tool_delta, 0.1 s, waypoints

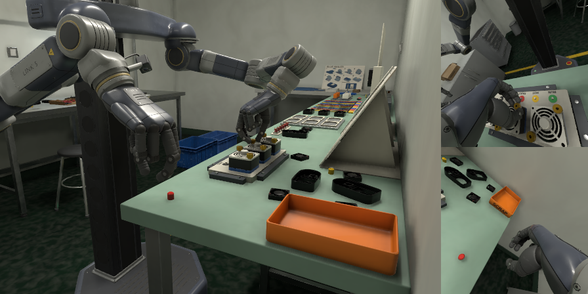R -109 169 483, -1 100 1, 88 1 -47, 24, tips 15 28 125, 24 66 126, 7 66 126, -10 40 66, -21 39 59. L 93 199 841, 1 100 0, 100 -1 5, 12, tips 19 -34 123, 25 -60 125, 5 -61 125, -10 -43 56, -22 -42 51. Base. Camera 267, 0 26 97, 100 0 0

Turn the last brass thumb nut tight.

R501500500500500500499t500500500i500500500m500500500r500500500l500500500 L501500500500500421501t500500500i500498500m500500499r500500500l501501500 B500500500
